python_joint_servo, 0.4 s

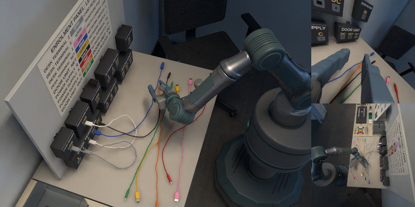R joints -47 34 108 100 -70 132, 569 239 121, 73 -57 -38, -58 -81 11, 36. Torso joints 23. Base. Camera 117 1003 1254, 30 -48 -82, -86 -52 -1
arm.servo_j([-0.817, 0.586, 1.889, 1.752, -1.218, 2.309])
arm.gripper.move(0.036)
torso.move(0.023)
base.move(0.000, 0.000, 0.000)

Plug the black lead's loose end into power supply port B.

arm.servo_j([-0.707, 0.684, 1.782, 1.889, -1.361, 2.341])
base.move(0.000, 0.000, -0.001)
